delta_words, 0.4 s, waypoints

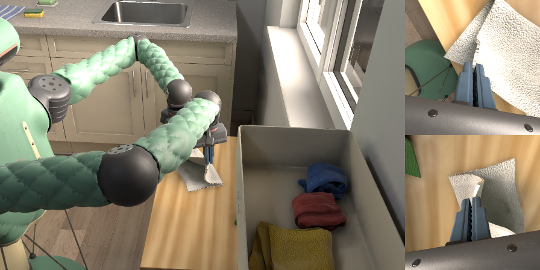R 42 831 1082, 6 100 2, -96 7 -29, 2. L -76 871 1230, -6 100 0, 79 5 -61, 3. Camera 933, 1 56 83, 100 -3 0

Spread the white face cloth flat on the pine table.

R right 0 tipaway 0 open 1 L right 22 up 34 away 22 cw 7 open 2
